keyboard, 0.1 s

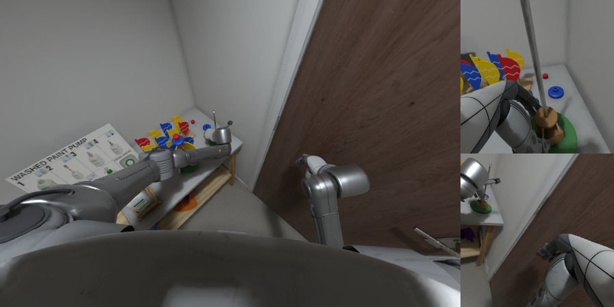R 291 579 263, 0 100 0, 8 0 100, 104, tips 9 -10 133, 25 112 135, 7 113 135, -11 113 131. L -95 768 613, 16 91 37, 91 1 -40, 51, tips 13 -16 134, 26 -84 136, 7 -84 136, -11 -46 61. Base. Head 5 57. Camera 1599, 0 84 54, 100 0 0

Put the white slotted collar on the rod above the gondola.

L> a2 r14 s6 z17 thumb 0 3 0 index 0 -4 0 middle 0 -4 0
